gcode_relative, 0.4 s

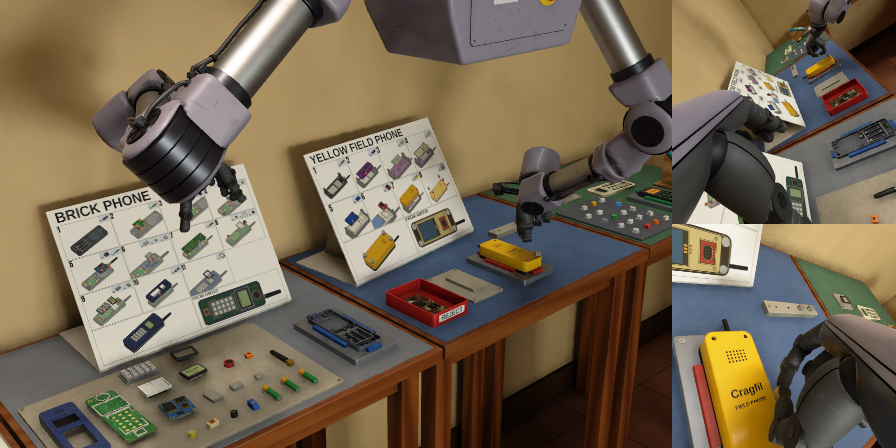R 222 -428 70, 0 -1 -100, 67 -74 1, 2, tips 15 35 108, 22 57 110, 5 45 63, -12 43 56, -28 40 51. L 320 281 293, 0 -17 -98, -18 97 -17, 96, tips 15 12 123, 26 -105 124, 5 -106 125, -16 -106 122, -40 -102 103. Base. Camera -832 924 767, 73 -58 -36, -63 -78 -3

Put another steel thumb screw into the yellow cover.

T1 G91 G1 X-29.9 Y26.2 Z-8.1 A0.0 B0.0 C0.0 S0.0
